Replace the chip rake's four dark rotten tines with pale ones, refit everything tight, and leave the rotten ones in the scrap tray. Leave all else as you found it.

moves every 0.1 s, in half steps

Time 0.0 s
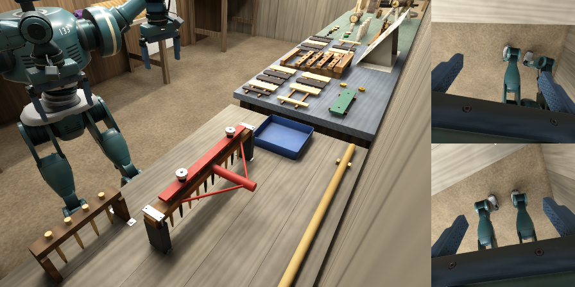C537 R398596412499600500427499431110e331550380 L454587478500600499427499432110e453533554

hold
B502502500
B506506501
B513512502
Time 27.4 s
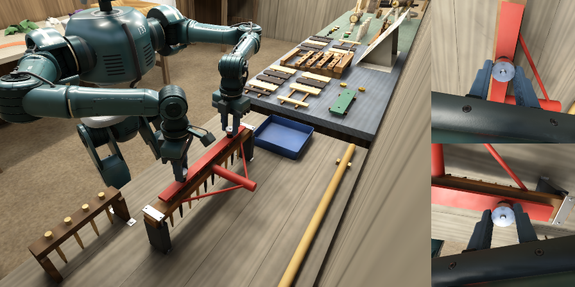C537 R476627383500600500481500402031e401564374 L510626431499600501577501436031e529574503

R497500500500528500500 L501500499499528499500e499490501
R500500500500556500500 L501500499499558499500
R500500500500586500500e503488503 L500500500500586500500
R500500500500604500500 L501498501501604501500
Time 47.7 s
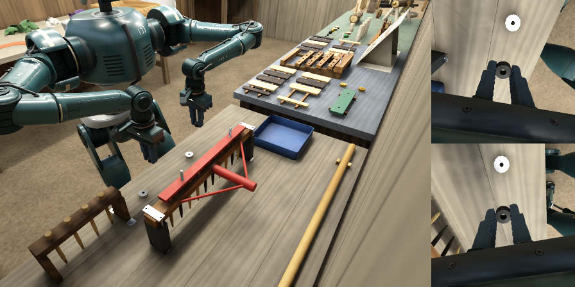C537 R446645416500600500417500556021e389569370 L481644464500600500417500556021e532576518

R491606511 L489604512
R497604505 L497604505
R499596501 L499596501
R500584500 L500584500
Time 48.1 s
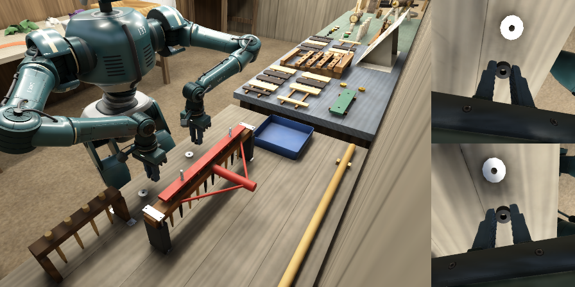C537 R445666417500600500417500556021e393581371 L480666465500600500417500556021e531588517

R500562500 L500560500
R500538500 L500538500
R500518500 L500518500
hold
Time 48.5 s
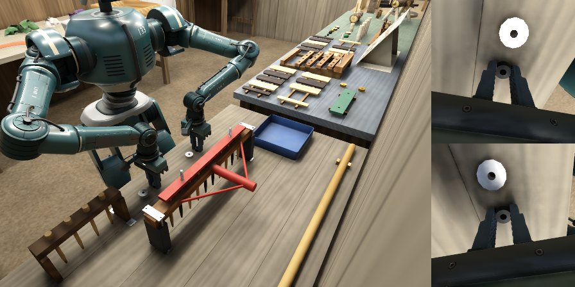C537 R445673417500600500418500557021e394587372 L480673465500600500417500556021e529594516

hold
hold
R500500500
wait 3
R500500500500500500512 L500500500500500500512
R500502500
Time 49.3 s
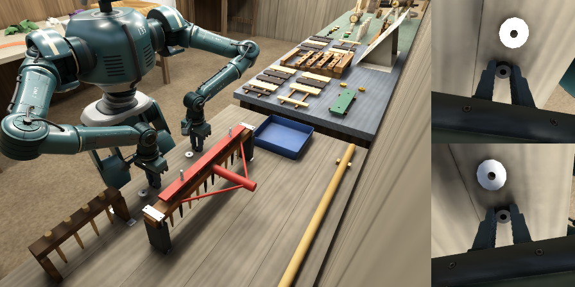C537 R445673417500600500417500556023e394587372 L480673465500600500417500556026e529594516

L501498499
R500502500
L500500500
hold
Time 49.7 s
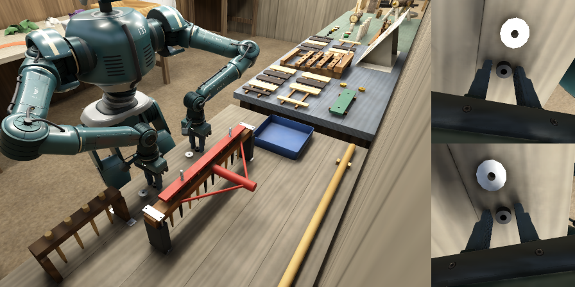C537 R445674417500600500417500556033e394587372 L480673465500600500417500556033e529594516

R500490500 L499492501
R500468500 L500470500
R500442500500500500509 L501442499500500500509
R500414500 L501414499
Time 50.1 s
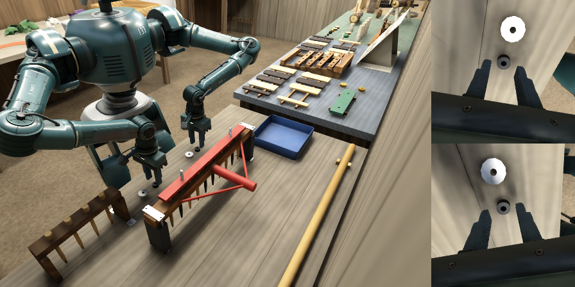C537 R445665417500600500417500556041e393584371 L480664465500600500417500556040e530591517

R500398497 L501398499
R503390495 L503392495
R508392488e485436498 L508394488e506436500
R514392480 L515394478
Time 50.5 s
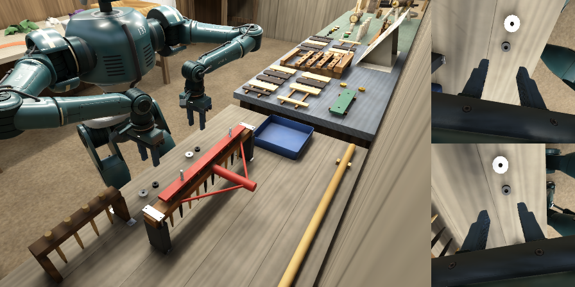C537 R446642415500600500417500556042e389571370 L481641463500600500417500556042e532579518

R519398467 L520400466
R530408452 L528410451
R538422437 L538424437
R545438425 L548440425
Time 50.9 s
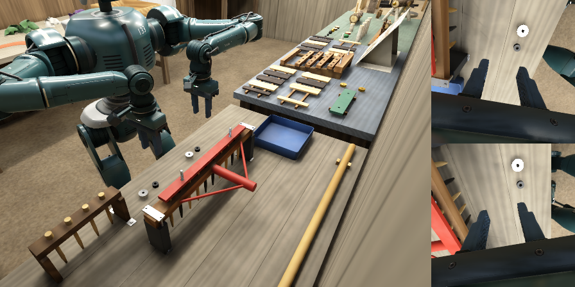C537 R453623404500600500417500556042e386562370 L488622452500600500417500556042e531568515

R550458415 L553460415
R555478408 L556478410e485484447
R558492406e529498506 L558492406
R556504407 L558502406
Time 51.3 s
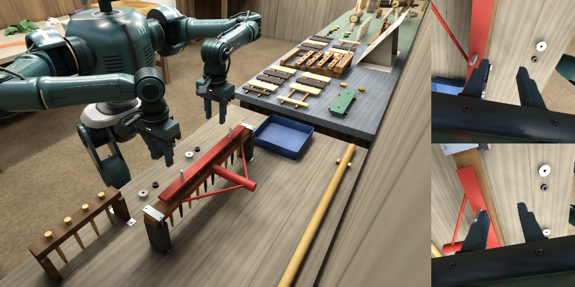C537 R465619385500600501417499556042e390561371 L500618433499600501417499556042e528565504

R549522419 L550522418
R530558449 L531558451
R513576478 L514576480
R504564496 L504566496
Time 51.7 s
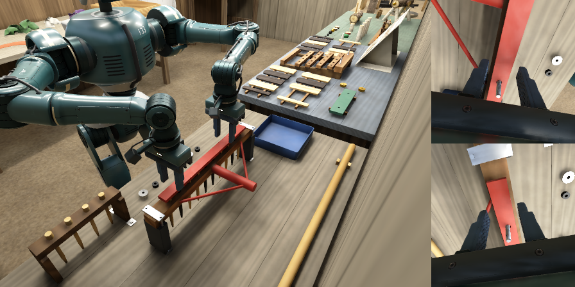C537 R470630375500600501417499556042e395566372 L506629424499600501417499556042e526571496

R500540500 L500542500
R500518500 L499518501499500499500
hold
hold
